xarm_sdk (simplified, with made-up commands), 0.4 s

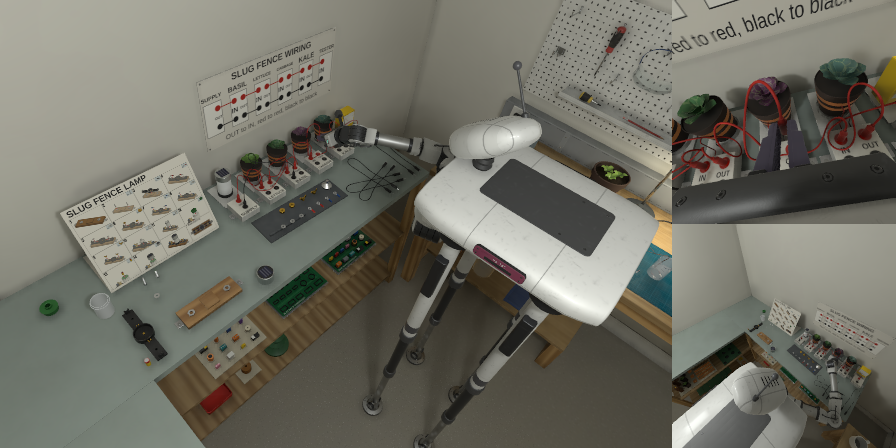R 873 -164 977, 82 -4 -57, -5 -100 -1, 10. Base. Camera -95 968 2166, 39 -53 -76, -74 -67 9
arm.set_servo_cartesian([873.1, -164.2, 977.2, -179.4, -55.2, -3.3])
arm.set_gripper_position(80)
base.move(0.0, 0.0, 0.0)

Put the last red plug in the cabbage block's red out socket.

arm.set_servo_cartesian([872.2, -162.8, 931.1, -179.3, -57.2, -2.2])
arm.set_gripper_position(1)
base.move(0.0, -0.1, 0.0)
